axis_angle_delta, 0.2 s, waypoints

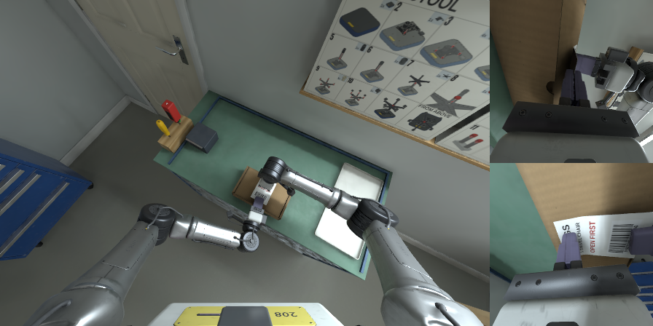R 421 -103 85, 0 0 -100, -88 48 0, 0. L 339 -62 90, 92 -30 -24, 21 -12 97, 0. Base. Head 0 69. Camera 216 -1 853, 36 0 -93, 0 -100 0

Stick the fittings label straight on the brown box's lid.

right position: -0.1 0.0 -1.2; rotation: 0.30 0.47 -0.83 0.1
left position: -0.1 0.0 0.0; rotation: 0.18 0.24 -0.95 0.1; gripper: 0.9
base: 0.0 0.0 0.0
